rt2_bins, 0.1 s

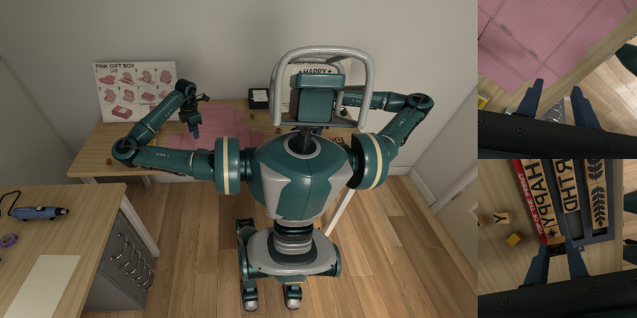R 383 -192 80, 2 1 -100, -100 2 -2, 25. L 340 361 142, -1 0 -100, -86 -50 0, 42. Base. Camera -450 190 801, 69 -2 -72, -3 -100 -1

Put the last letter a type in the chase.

0 122 124 122 127 128 129 211 128 128 128 128 128 128 158 128 128 128
